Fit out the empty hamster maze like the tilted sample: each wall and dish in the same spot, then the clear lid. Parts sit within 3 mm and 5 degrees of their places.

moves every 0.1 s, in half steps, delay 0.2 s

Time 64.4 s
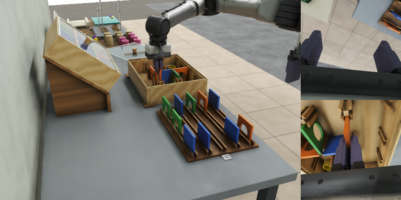C527 R505612527500600502404500471005e564552581 L583566383500600500448500585094e641532327

R501526502500500500509
R500514500
hold
hold
R500502500
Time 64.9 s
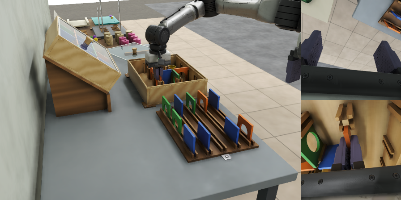C527 R505620528500600500404500471006e564553580 L583566383500600500448500585094e641532327

hold
hold
hold
R502472495
R505446484500500500510
R515442451
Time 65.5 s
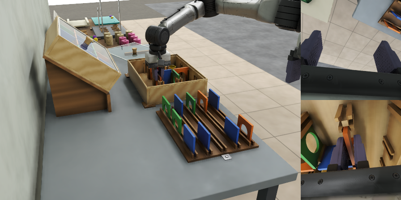C527 R505620528500600500404500471014e564553580 L583566383500600500448500585094e641532327

R525458416e470478473 Le500500500
R532476390e455470458
R532490383
R535500384
R537500383
